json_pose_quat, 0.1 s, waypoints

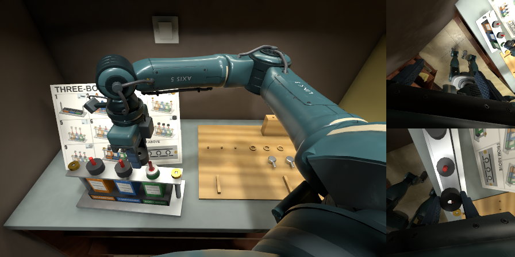R 413 -108 203, 1 0 -100, 77 -64 0, 41. L 331 253 542, 0 0 -100, 0 -100 0, 110. Base. Head -35 41. Camera 98 -48 549, 61 -43 -66, -58 -82 0
{"right": {"position": [0.413, -0.108, 0.203], "rotation": [0.000, 0.906, 0.424, 0.003], "gripper": 0.041}, "left": {"position": [0.331, 0.253, 0.542], "rotation": [0.000, 1.000, 0.000, 0.000], "gripper": 0.110}, "base": [0.000, 0.000, 0.000], "head": [-0.614, 0.721]}

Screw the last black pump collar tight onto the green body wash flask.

{"right": {"position": [0.409, -0.112, 0.201], "gripper": 0.033}, "left": {"position": [0.331, 0.253, 0.541]}, "head": [-0.611, 0.720]}
